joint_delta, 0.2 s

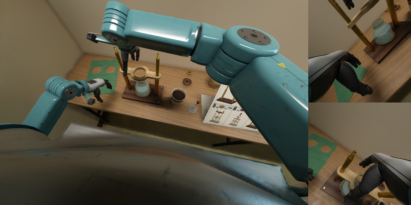R joints 92 -18 -87 70 55 -87 94, 459 191 1000, -14 14 -98, 99 -6 -15, 96, tips 15 -12 123, 21 102 126, 4 106 125. L joints -17 38 12 132 34 -70 11, 362 339 852, 0 0 -100, -99 11 0, 77, tips 15 -1 125, 21 -92 125, 4 -92 126. Torso joints 315. Base. Camera 126 12 1349, 43 9 -90, 20 -98 0

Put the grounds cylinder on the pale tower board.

R558505497536514439515500t500500500i500504498m500500500 L500500500501500499501499t500500500i500500500m500500500 B500500500
